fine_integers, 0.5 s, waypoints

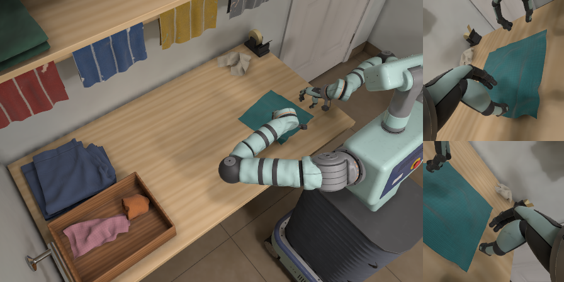R 428 -99 875, 10 0 -99, 99 10 10, 37, tips 13 15 105, 18 65 106, 3 64 105. L 417 85 866, 1 -1 -100, -84 55 -2, 44, tips 13 -12 104, 18 -68 105, 3 -69 105. Base. Camera -104 854 2052, 44 -35 -83, -61 -79 2
42772,-9941,87516,20570,22717,1051,3711,1267,1466,10456,1795,6482,10557,334,6391,10519,41653,8535,86603,-14891,27592,-231,4397,1306,-1158,10433,1759,-6758,10516,328,-6872,10502,0,0,0

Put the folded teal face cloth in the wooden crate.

45904,-9156,87084,20316,23345,825,2607,1220,1729,10442,1740,6209,10564,336,6206,10573,43739,9809,86380,-19660,24442,-77,2258,1410,-2893,10128,1755,-5425,10318,331,-6039,10402,-6,23,6
